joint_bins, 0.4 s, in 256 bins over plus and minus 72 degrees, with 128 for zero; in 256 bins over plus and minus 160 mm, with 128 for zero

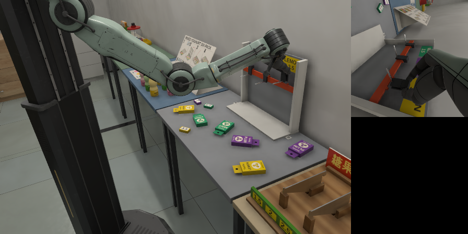R joints -30 45 68 51 -84 -120, 645 516 282, 48 57 -67, -77 63 -1, 8, tips 20 37 148, 22 74 150, 8 55 75, -14 52 68. Torso joints 720. Base. Camera 808 -652 715, -45 75 -48, 88 47 -10

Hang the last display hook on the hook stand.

129 129 123 133 129 124 0 129 128 128 128 128 128 128 128 128 128 128 128 128 128 128 128
